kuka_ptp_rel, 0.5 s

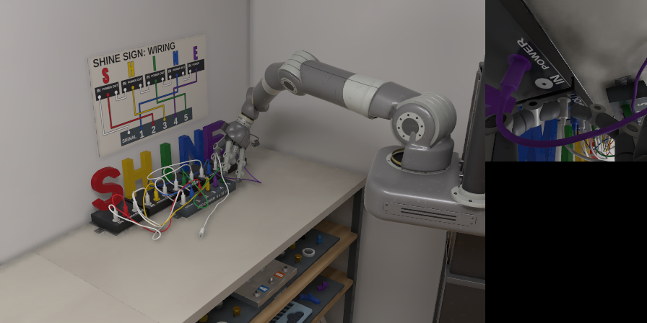R joints 24 79 -36 52 54 84 131, 735 -350 43, 42 39 -82, -68 73 1, 13, tips 0 -21 158, 30 125 156, 0 16 159, -30 126 156. Torso joints 875. Base. Camera 57 1248 804, 31 -86 -40, -94 -34 -1

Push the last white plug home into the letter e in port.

PTP_REL {A1 -0.47, A2 -3.04, A3 -0.34, A4 2.75, A5 -1.38, A6 1.23, A7 -0.72}
GRIP(23.0)
SET_thumb({thumb_x 0.0, thumb_y 1.3, thumb_z -1.5})
SET_middle({middle_x 0.0, middle_y -4.3, middle_z 0.8})
SET_ring({ring_x 0.0, ring_y -0.1, ring_z -0.9})
